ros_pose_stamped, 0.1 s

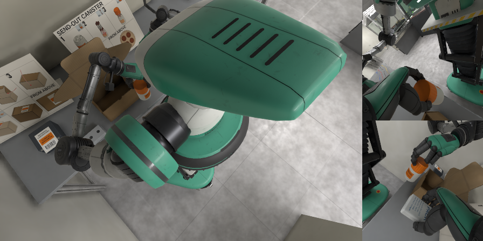R 399 -144 1059, 1 1 -100, -1 100 1, 49, tips 15 12 124, 21 76 125, 4 76 126, -13 76 122, -28 75 109. L 309 8 1095, 0 -1 -100, 58 82 -1, 54, tips 15 -13 124, 23 -82 125, 7 -83 125, -10 -43 56, -22 -42 51. Base. Camera -108 198 1846, 21 -25 -94, -72 -69 2
right_pose: {position: {x: 0.3985, y: -0.1436, z: 1.0585}, orientation: {x: -0.005, y: 1.000, z: 0.004, w: 0.003}}
right_gripper: {position: 0.0493}
right_thumb: {thumb_x: 0.0153, thumb_y: 0.0122, thumb_z: 0.1245}
right_index: {index_x: 0.0209, index_y: 0.0764, index_z: 0.1253}
right_middle: {middle_x: 0.0043, middle_y: 0.0765, middle_z: 0.1256}
right_ring: {ring_x: -0.0127, ring_y: 0.0760, ring_z: 0.1217}
right_little: {little_x: -0.0275, little_y: 0.0751, little_z: 0.1089}
left_pose: {position: {x: 0.3094, y: 0.0085, z: 1.0950}, orientation: {x: -0.303, y: -0.953, z: 0.004, w: 0.001}}
left_gripper: {position: 0.0544}
left_thumb: {thumb_x: 0.0146, thumb_y: -0.0129, thumb_z: 0.1243}
left_index: {index_x: 0.0232, index_y: -0.0816, index_z: 0.1254}
left_middle: {middle_x: 0.0066, middle_y: -0.0832, middle_z: 0.1251}
left_ring: {ring_x: -0.0104, ring_y: -0.0430, ring_z: 0.0562}
left_little: {little_x: -0.0223, little_y: -0.0420, little_z: 0.0511}
base: {forward: 0.0000, left: 0.0000, turn_left: 0.000}

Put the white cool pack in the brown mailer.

right_pose: {position: {x: 0.3977, y: -0.1435, z: 1.0593}, orientation: {x: -0.005, y: 1.000, z: 0.004, w: 0.003}}
right_gripper: {position: 0.0340}
right_thumb: {thumb_x: 0.0143, thumb_y: 0.0441, thumb_z: 0.1174}
right_index: {index_x: 0.0211, index_y: 0.0594, index_z: 0.1215}
right_middle: {middle_x: 0.0049, middle_y: 0.0688, middle_z: 0.1234}
right_ring: {ring_x: -0.0131, ring_y: 0.0724, ring_z: 0.1213}
right_little: {little_x: -0.0277, little_y: 0.0725, little_z: 0.1088}
left_pose: {position: {x: 0.3086, y: 0.0085, z: 1.0957}, orientation: {x: -0.303, y: -0.953, z: 0.004, w: 0.000}}
left_gripper: {position: 0.0395}
left_thumb: {thumb_x: 0.0170, thumb_y: -0.0479, thumb_z: 0.1153}
left_index: {index_x: 0.0203, index_y: -0.0637, index_z: 0.1225}
left_middle: {middle_x: 0.0078, middle_y: -0.0653, middle_z: 0.1210}
left_ring: {ring_x: -0.0105, ring_y: -0.0432, ring_z: 0.0561}
left_little: {little_x: -0.0215, little_y: -0.0412, little_z: 0.0509}
base: {forward: 0.0002, left: 0.0079, turn_left: 0.001}
